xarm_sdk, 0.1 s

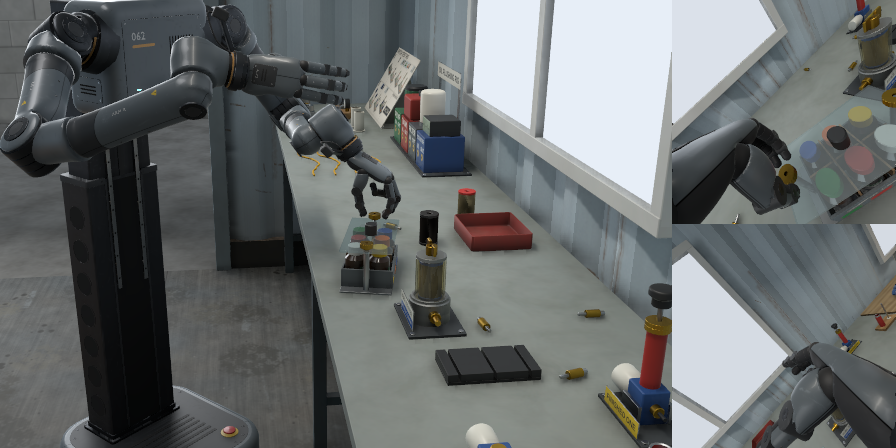R 613 -66 473, -8 97 -22, 100 7 -7, 96, tips 17 -13 122, 29 106 123, 6 107 125, -18 107 121. L 521 248 121, 0 -1 -100, -85 -52 1, 33, tips 17 -22 123, 26 -72 125, 6 -71 124, -13 -40 67. Base. Camera 1547 -1156 692, -59 73 -33, 78 63 0
right.set_servo_cartesian([613.2, -65.7, 473.3, -162.7, -76.8, 77.1])
right.set_gripper_position(850)
right.move_thumb(16.8, -12.7, 121.9)
right.move_index(29.1, 106.0, 123.5)
right.move_middle(5.6, 107.0, 124.6)
right.move_ring(-18.0, 106.8, 121.1)
left.set_servo_cartesian([521.3, 248.1, 120.9, 179.6, -0.5, -58.5])
left.set_gripper_position(295)
left.move_thumb(16.6, -21.8, 123.3)
left.move_index(25.8, -71.8, 124.8)
left.move_middle(5.6, -71.4, 124.3)
left.move_ring(-13.1, -40.1, 66.8)
base.move(0.0, 0.0, 0.0)

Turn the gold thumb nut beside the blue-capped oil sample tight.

right.set_servo_cartesian([613.7, -65.8, 473.1, -162.6, -76.8, 77.1])
left.set_servo_cartesian([521.5, 248.2, 120.7, 180.1, -0.1, -30.5])
left.move_thumb(16.7, -21.9, 123.1)
left.move_index(26.2, -71.9, 124.8)
left.move_ring(-13.3, -40.1, 66.9)
base.move(-0.1, 0.0, 0.0)
